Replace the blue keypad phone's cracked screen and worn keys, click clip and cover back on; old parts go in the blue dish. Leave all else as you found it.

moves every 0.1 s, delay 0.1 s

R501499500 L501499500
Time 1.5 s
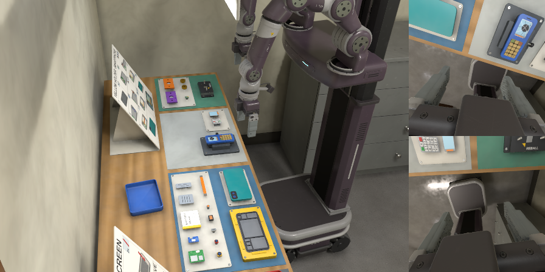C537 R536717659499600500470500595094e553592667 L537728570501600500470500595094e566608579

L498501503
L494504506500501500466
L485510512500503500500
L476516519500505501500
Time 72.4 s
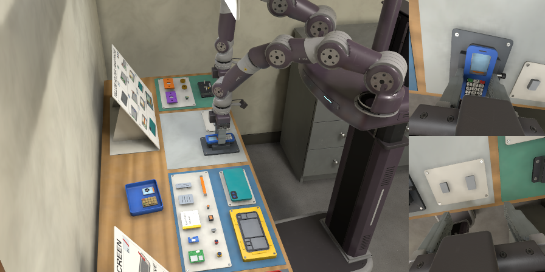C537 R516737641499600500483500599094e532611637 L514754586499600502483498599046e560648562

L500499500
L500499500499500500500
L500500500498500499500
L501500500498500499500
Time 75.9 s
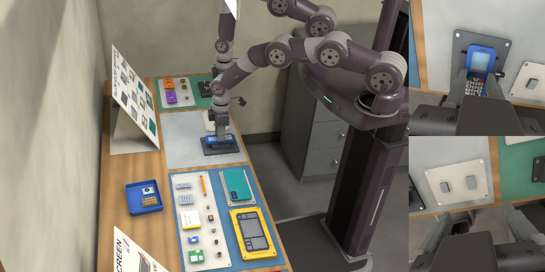C537 R516737641499600500483500599094e532611637 L514752586501600500483500599035e560647562

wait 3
L501500499
L501502499
L501504499
L501504499
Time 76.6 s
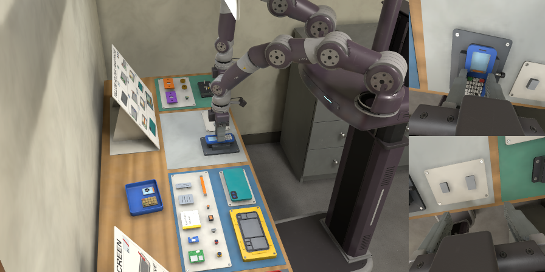C537 R516737641499600500483500599094e532611637 L514753586501600500483500599035e560648562

L501505500
L501508500
L501510500
L501512499
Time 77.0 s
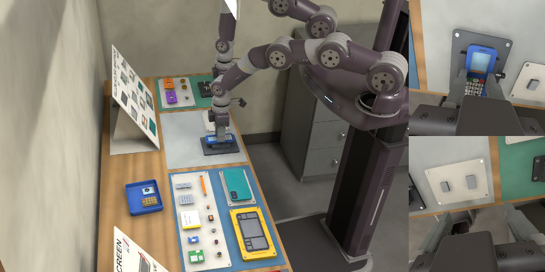C537 R516736641499600500483500599094e532611637 L514753586500600500483500599035e560649562

L501513499500500500500
hold
hold
L501504500
L501494499500500500540
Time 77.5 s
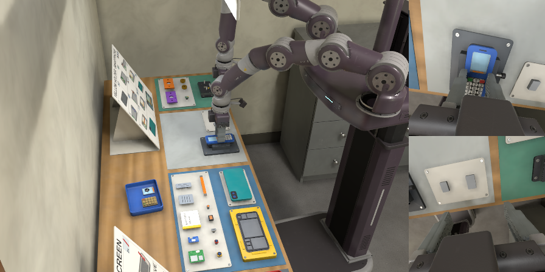C537 R516736641499600500483500599094e532612637 L514753586501600500483500599035e560650562

L502476495500500500540
L503457490500500501540
L505449482500500501519
L506451476
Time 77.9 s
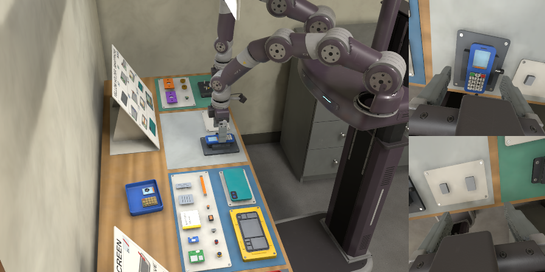C537 R515737641499600499483500599094e532611637 L514745585500600500483500599092e560640561

L505463479500500499500
L503476486
L502489493
hold
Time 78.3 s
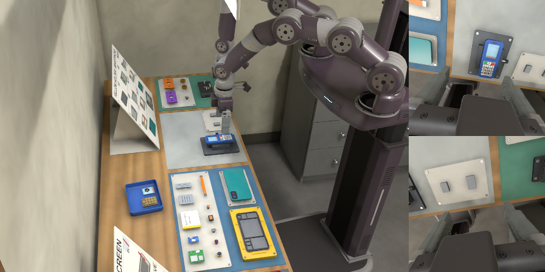C537 R516736641499600500483500599094e532611637 L516730577500600500483500599094e562624556

L502499499
hold
hold
L501499499
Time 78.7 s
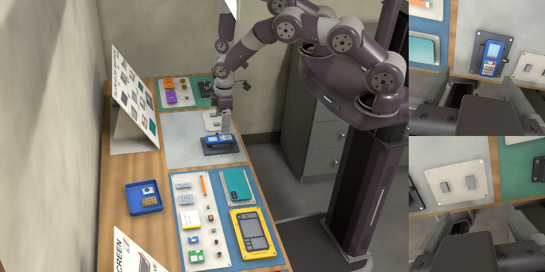C537 R516737641499600500483500599094e532611637 L516729577501600500483500599094e562623556

hold
hold
hold
hold
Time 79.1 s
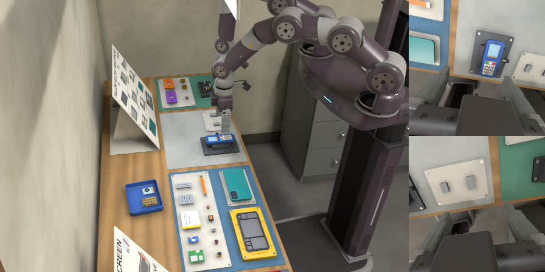C537 R516737641499600500483500599094e532611637 L516729576501600500483500599094e562623556

hold
hold
hold
hold
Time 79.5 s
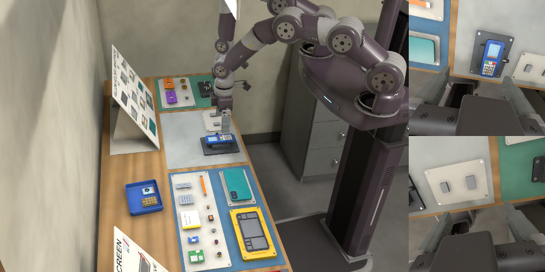C537 R516737641499600500483500599094e532611637 L516729576501600500483500599094e562623556

done
